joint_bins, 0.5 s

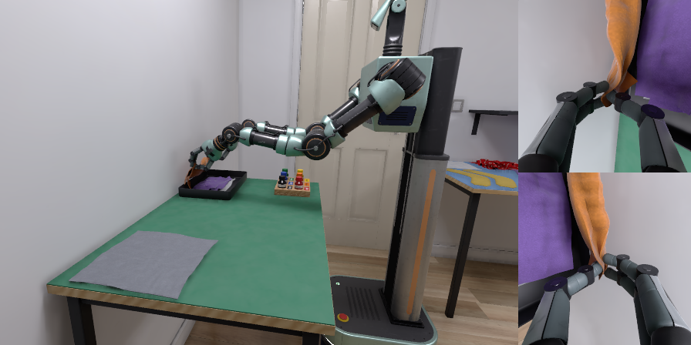R joints 42 -11 57 0 -47 -2, 802 -92 126, 77 19 -61, 62 0 79, 0, tips 0 -10 143, 12 6 145, -12 6 145. L joints 42 -10 57 2 -48 -3, 803 101 125, 77 -19 -61, -62 0 -79, 0, tips 0 10 143, 12 -2 146, -12 -3 143. Torso joints 669. Base. Camera 343 1191 386, 16 -96 -24, -98 -17 2

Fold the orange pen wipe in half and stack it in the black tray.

112 128 143 134 123 122 0 128 128 128 128 128 128 128 128 128 111 128 143 134 124 122 0 128 128 128 128 128 128 128 128 128 128 128 128 128
